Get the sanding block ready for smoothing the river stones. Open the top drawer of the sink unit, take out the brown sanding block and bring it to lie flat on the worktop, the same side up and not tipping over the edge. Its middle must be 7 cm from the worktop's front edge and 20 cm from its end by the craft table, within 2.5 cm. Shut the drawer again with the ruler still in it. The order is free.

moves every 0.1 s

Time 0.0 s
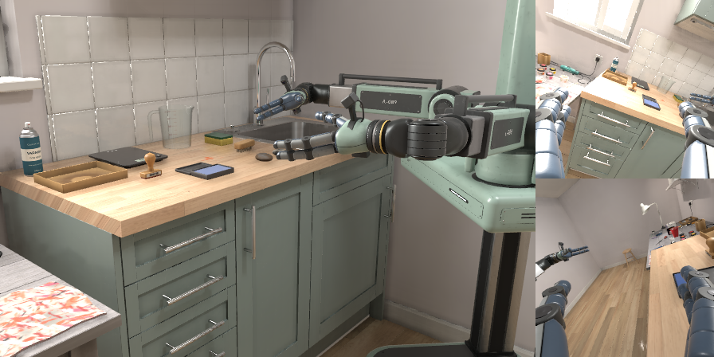C516 R508554648460507409416537540126t500425646i512574647m488574647e554550690 L517545501420507559555470578126t500575645i512426647m488426647e582543484

R500499500 Lt500499500i500501500m500501500
L497504504502499498500t500488500i500512500m500512500
L491512509504499495500t500488500i500512500m500512500
L484523517507498491500t500490500i500511500m500511500
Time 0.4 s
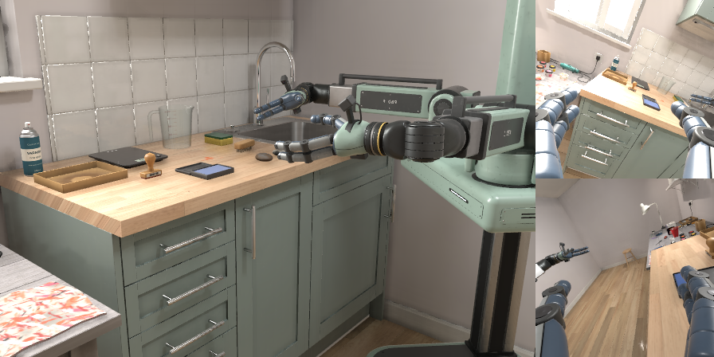C516 R508554648460507409416537540126t500425646i512574647m488574647e554550690 L516546502420507559554467578112t500565646i512436647m488436647e582543485

L477534525510497487500t500493500i500511500m500511500
L472542530513496483500t500494500i500511500m500511500
L470546534514495481500t500494500i500511500m500511500
L469548535514495480500t500494500i500511500m500511500
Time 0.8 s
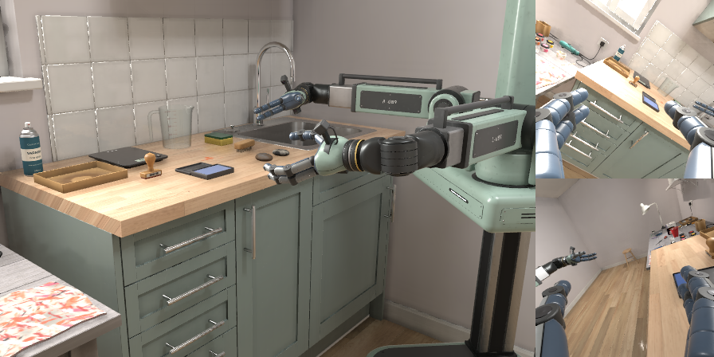C516 R508554648460507409416537540126t500425646i512574647m488574647e554550690 L507560512419514557543447573089t500556646i512450647m488450647e576550492

L469548535514495481500t500493500i500511500m500511500
L468548535514495481500t500492500i500511500m500511500
L468548535514495481500t500491500i500512500m500512500
L468548535514495480500t500491500i500512500m500512500
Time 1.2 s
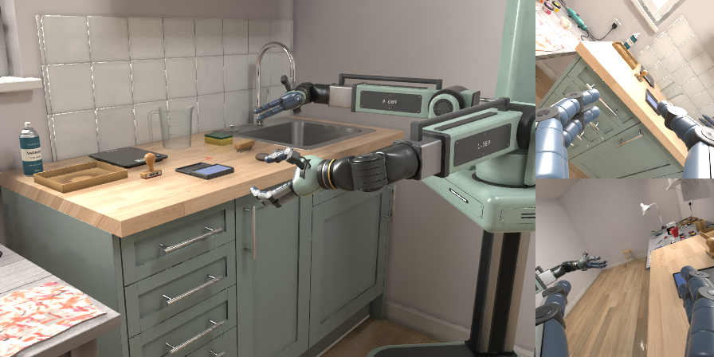C516 R508554648460507409416537540126t500425646i512574647m488574647e554550690 L497575523420521556527429565066t500547646i512464647m488464647e568559502

L468548535515495480500t500491500i500511500m500511500
L468548535515495480500t500491500i500506500m500506500
L468549535515495480500t500489499i500504499m500504499
L468548535514495480500t500488499
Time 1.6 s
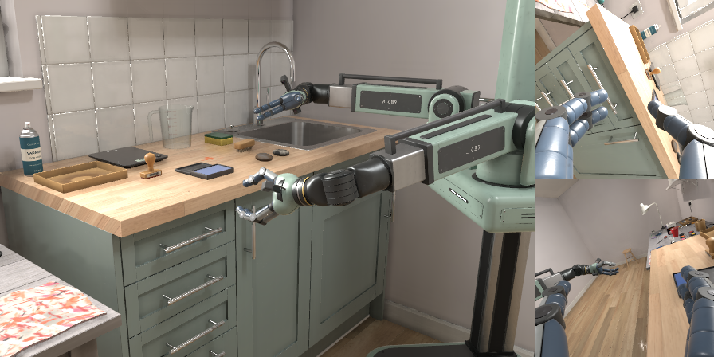C516 R508554648460507409416537540126t500425646i512574647m488574647e554550690 L487591534422529556507416553045t500534646i512472647m488472647e558567510

L468548535514495481500t500494499i500507499m500507499
L468548535514495481500t500496500i500501500m500501500
L468548534514495481500t500493498i500505499m500505499
L470546532513495482500t500498500i500497500m500497500
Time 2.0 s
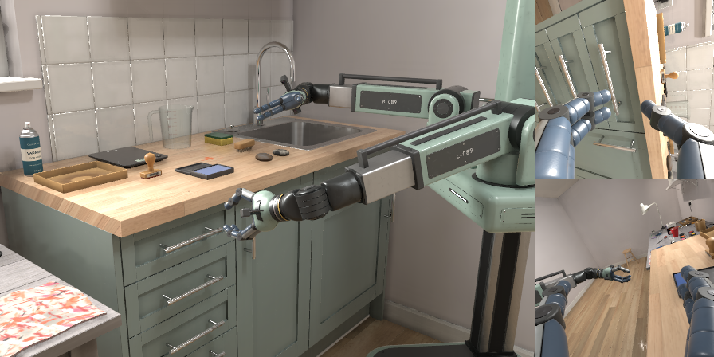C516 R508554648460507409416537540126t500425646i512574647m488574647e554550690 L477606545426536557486409539033t500526644i512476646m488476646e546577517

L472542530512496483500
L477534525510496486500t500502501i500497501m500497501
L482527519508497489500
L489517512506498493500
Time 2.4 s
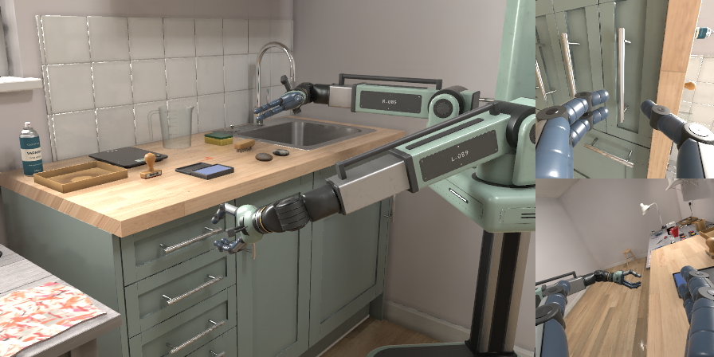C516 R508554648460507409416537540126t500425646i512574647m488574647e554550690 L470617552430540559471408528038t500528645i512473647m488473647e536585523

L494509507503499496500
hold
hold
hold
L499501501
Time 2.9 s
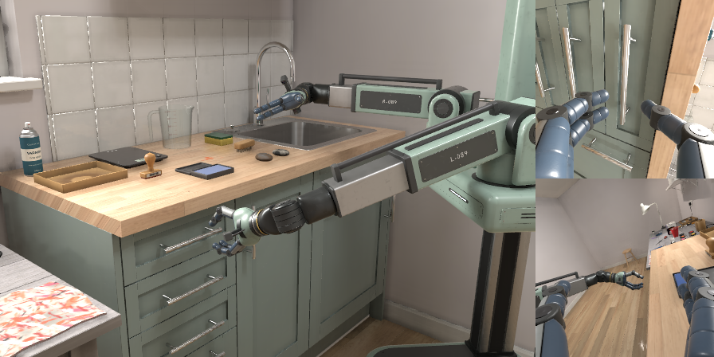C516 R508554648460507409416537540126t500425646i512574647m488574647e554550690 L469619554430541559469409526038t500528645i512473647m488473647e534586524

L492506505502500503500
L484512512505500506500
L475518519508500509500
L469521525509500510500
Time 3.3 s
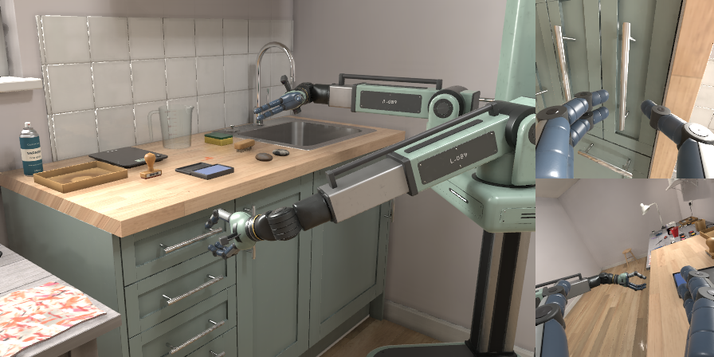C516 R508554648460507409416537540126t500425646i512574647m488574647e554550690 L465622557429535561473406523038t500528645i512473647m488473647e531592525

L467520527507500508500
L468517526505500506500t500495500i500505500m500505500
L473512522
L478508518502499502500t500495500i500505500m500505500
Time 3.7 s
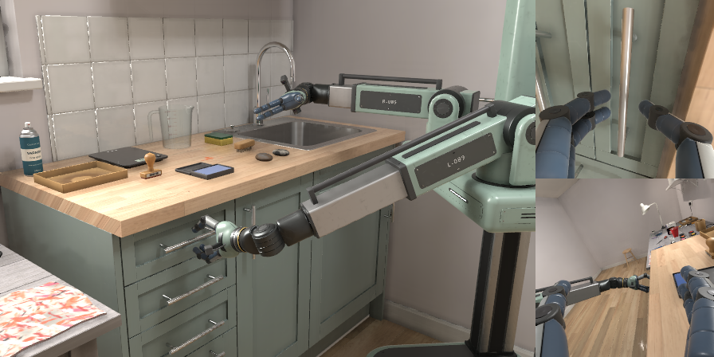C516 R508554648460507409416537540126t500425646i512574647m488574647e554550690 L455628565427525563481403516031t500524645i512476647m488476647e522602531

L486505512t500495500i500505500m500505500
Lt500496500i500505500m500505500
Lt500496500i500505500m500505500
Lt500496500i500505500m500505500
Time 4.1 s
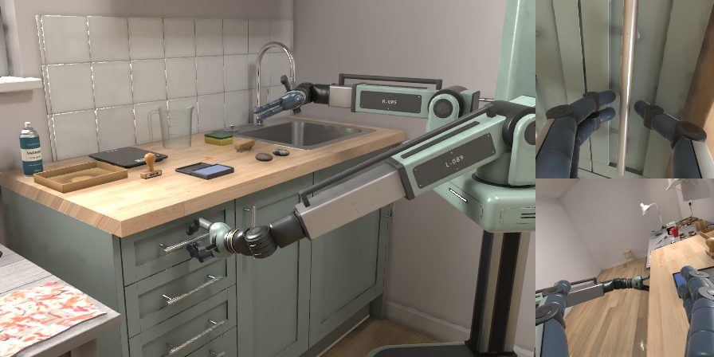C516 R508554648460507409416537540126t500425646i512574647m488574647e554550690 L451629568426524562481403515020t500519645i512482647m488482647e519604533

Lt500496500i500505500m500505500
Lt500496500i500505500m500505500
Lt500496500i500505500m500505500
Lt500496500i500505500m500505500
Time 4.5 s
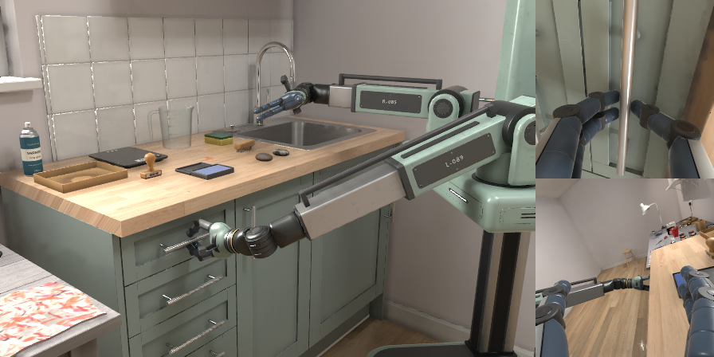C516 R508554648460507409416537540126t500425646i512574647m488574647e554550690 L451629568426524562481403515010t500514645i512488647m488488647e519604533

Lt500496500i500506500m500506500
Lt500496500i500506500m500506500
Lt500496501i500505500m500505500
Lt500496500
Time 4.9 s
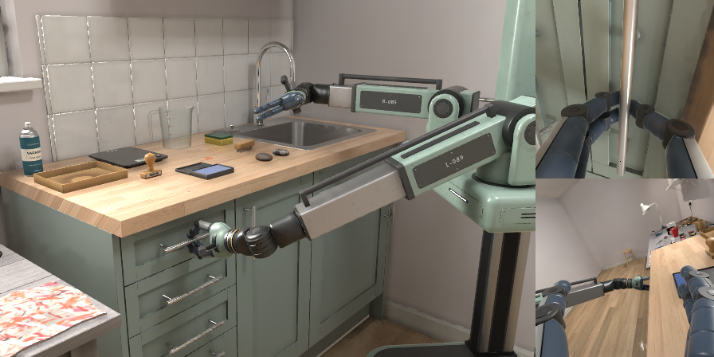C516 R508554648460507409416537540126t500425646i512574647m488574647e554550690 L451629568426524562481403515000t500509646i512494647m488494647e519604533

Lt500499499i500502499m500502499
Lt500493496i500507497m500507497
Lt500484491i500514493m500514493
L501498499t500476485i500520489m500520489
Lt500476486
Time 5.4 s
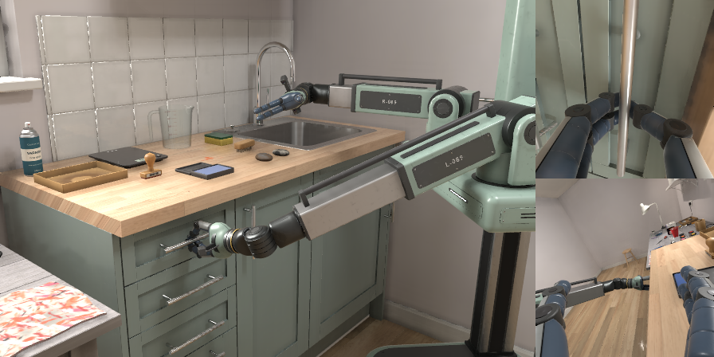C516 R508554648460507409416537540126t500425646i512574647m488574647e554550690 L451629568426524562481403516000t500505644i512499645m488499645e519604533

hold
Lt500479487
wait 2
R497499492502501500500t500511500i500488500m500488500 L507499493499500499500
R493499483504503499500t500512500 L514499488
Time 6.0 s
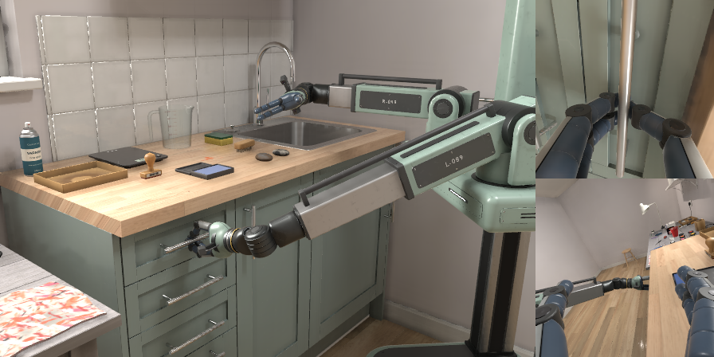C516 R507554647459508409416537540118t500432646i512566647m488566647e554550690 L451629568426525562481403516000t500504643i512499645m488499645e519604533

R488499471507504498500t500511499i500490499m500490499 L525499478497500497500
R485499461509506497500t500507499i500497499m500497499 L537499468496500496500
R482500454511507497500t500499500i500497500m500497500 L547499460495500494500
R481502450512508497500t500499500 L551499456495500494500
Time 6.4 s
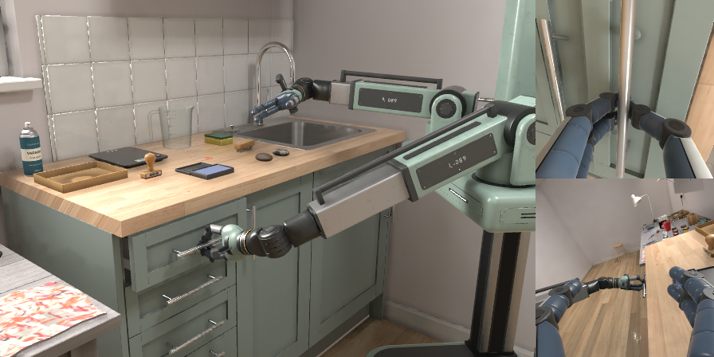C516 R502555635455518413420535549105t500438646i512560647m488560647e553546679 L462629559427531561477405520000t500504643i512499645m488499645e527601528

R480504448513508497500t500501500i500498500m500498500 L552499455495500493500t500479487
R481505447513508496500t500501500 L553499454494500493500
R481507447513508496500t500507501i500493501m500493501 L553499454494500493500
R482508447513509496500t500502500i500498500m500498500 L553499454494500493500
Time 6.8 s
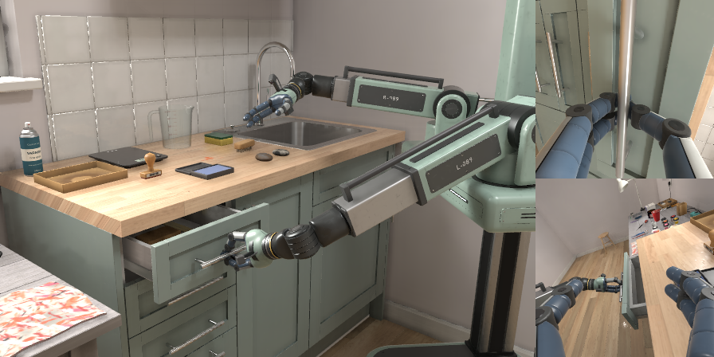C516 R496557619449532420426531560097t500442646i512556647m488556647e551541663 L478629545430539559470408525000t500504643i512499645m488499645e541596518

R483510447513509497500t500507501i500495501m500495501 L553499454494500493500
R484511446513509497500t500498499i500503499m500503499 L553499454494500493500
R484513446512508497500 L553499454494500493500
R485514446512508497500t500497499 L553499454494500492500
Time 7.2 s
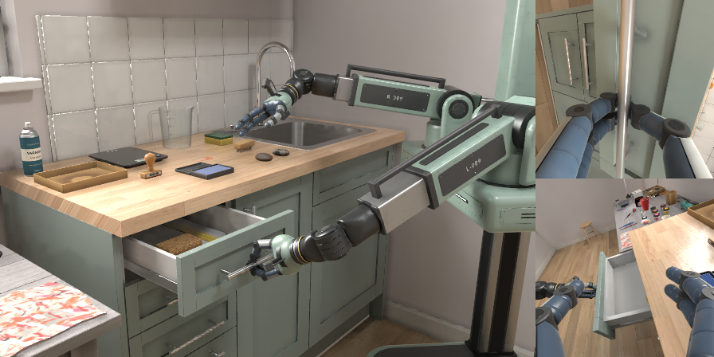C516 R490562602443544430433525570099t500441645i512557646m488557646e550538645 L494629532433548556464412531000t500504643i512500645m488500645e554591509

R486516447512508497500 L553499454494500492500
R487517447513508496500 L553499454494501493500
R488519448513508496500 L553499454494501493500
R488520448513508496500 L553499454494500493500
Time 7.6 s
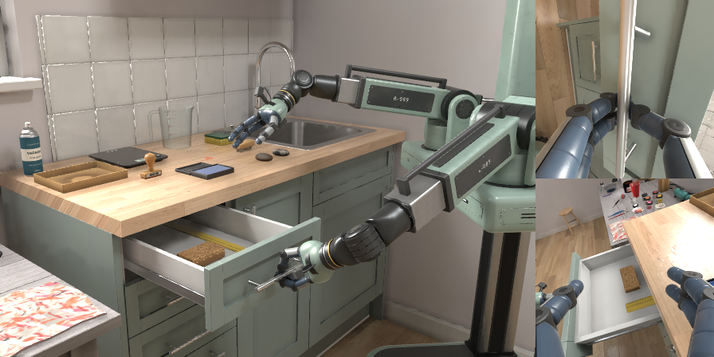C516 R486568586440555442440517578100t500441645i512558646m488558646e547537627 L510630518437556553457417536000t500504643i512500645m488500645e566587500

R489522448513508497500 L553499454494500493500
R490523449512508497500 L552499455495500493500
R492524450512508497500 L550499457495500494500
R493524453511507497500 L547499459495500495500
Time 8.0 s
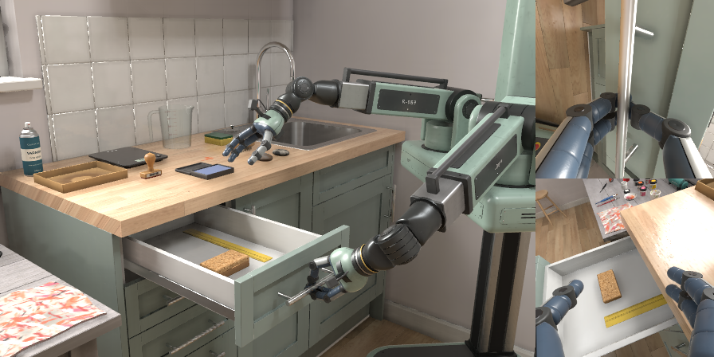C516 R483576571438565456448508585100t500441645i512558646m488558646e544539608 L526630504441563550452422541000t500503643i512500645m488500645e578583491

R494522458510506497500 L540499465496500496500
R495519465509505498500 L533498471
R496515473507504498500 L526498477498500498500
R497512481505503499500 L522498481
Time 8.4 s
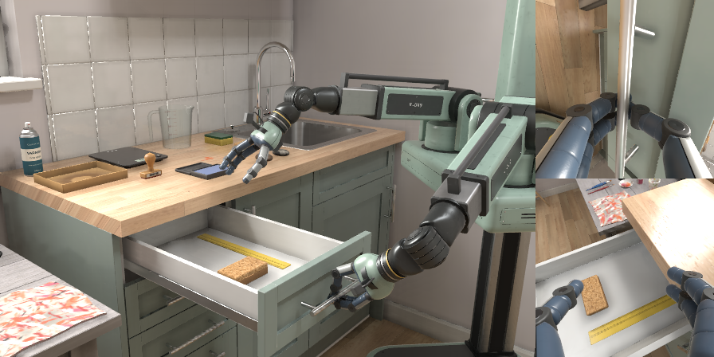C516 R481582560437570465453501588100t500441645i512558646m488558646e542541593 L536630496442566548449425543000t500503643i512500645m488500645e586581485

R498507489 L519498483
R500503494 L516498485
L512498490500501499500
hold
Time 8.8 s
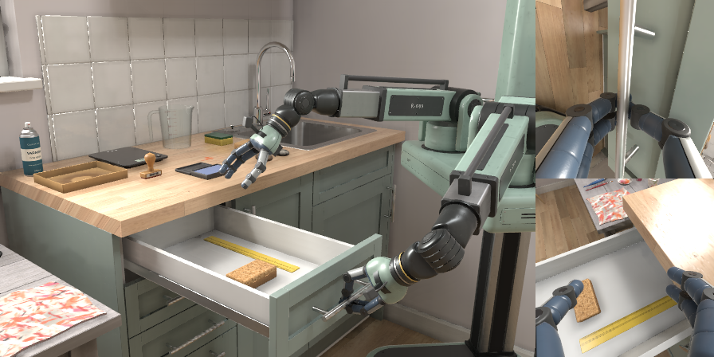C516 R481583558437571467454500589100t500441645i512558646m488558646e541542589 L541630492443567548449425543000t500503643i512500645m488500645e590581482

L503498497
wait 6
R500498501
hold
hold
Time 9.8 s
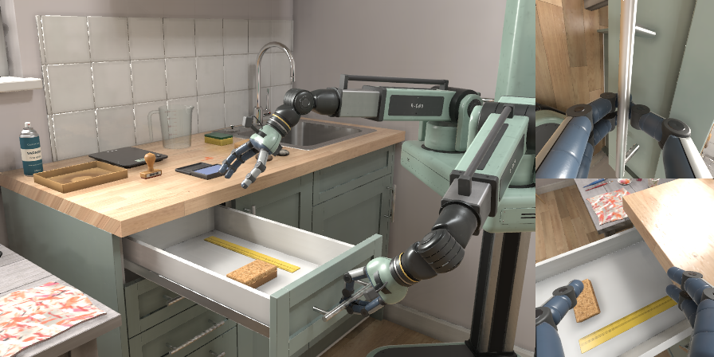C516 R481583558437571467454500589100t500441645i512558646m488558646e541542589 L541630492444567548449426543000t500503643i512500645m488500645e590581481

R503506495500499500500t500505501i500497501m500497501
R506515489500497500500t500514501i500490501m500490501
R510526481501492499500t500505501i500496501m500496501
R512533476501487499500t500512500i500490501m500490501
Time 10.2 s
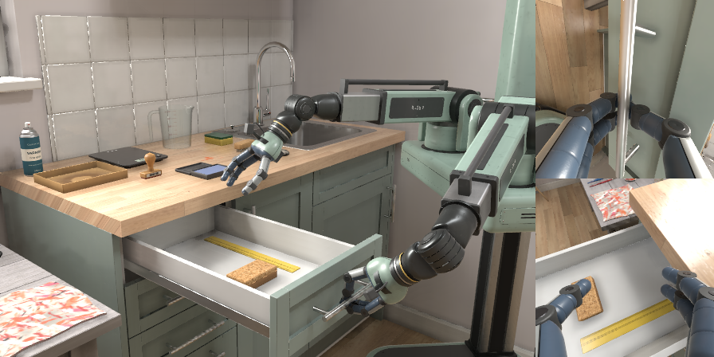C516 R483588554439571465450500586085t500450646i512552647m488552647e542545588 L541630492444567548449426543000t500503643i512500645m488500645e590581481

R513537473502483499500t500497499i500500499m500500499
R512538473501480499500t500501500i500495500m500495500
R512539472501480498500t500494499i500503499m500503499
R513541472501481498500
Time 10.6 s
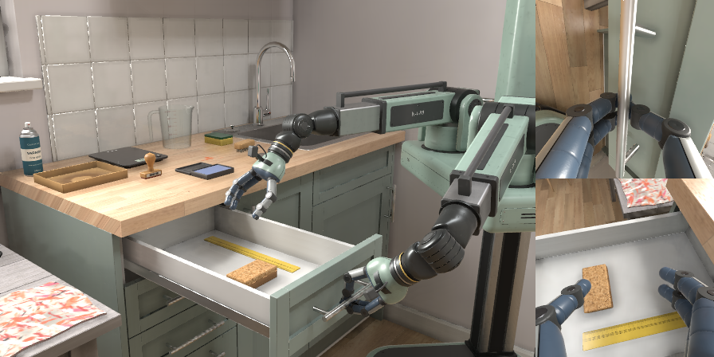C516 R487601545448572454433499574083t500449646i512549647m488549647e540554586 L541630492444567548449426543000t500503643i512500645m488500645e590581481

R512539473501487499500
R511535475500492500500i500502500m500502500
R509529480500496500500
R507522485
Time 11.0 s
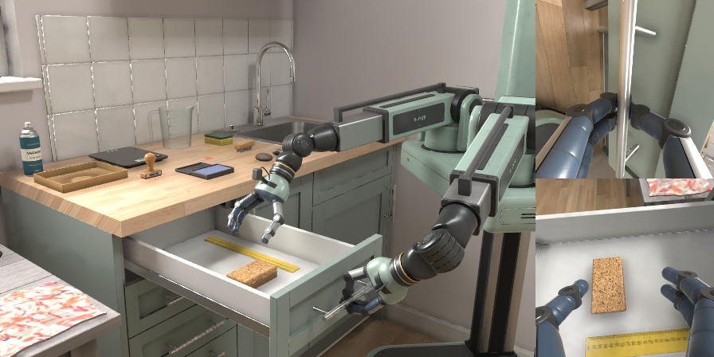C516 R490612537453573450426499568087t500447645i512552647m488552647e540563581 L541630492444567548449426543000t500503643i512500645m488500645e590581481

R504513491
hold
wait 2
R501499500
hold
